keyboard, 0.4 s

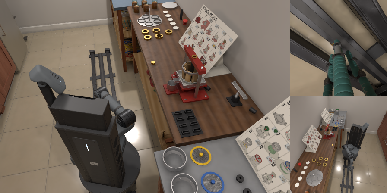R -382 1592 1132, 0 100 0, 99 0 13, 39. Base. Camera 1648, -1 72 69, 100 1 0

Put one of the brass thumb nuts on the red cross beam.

> d1 f12 s1 q3
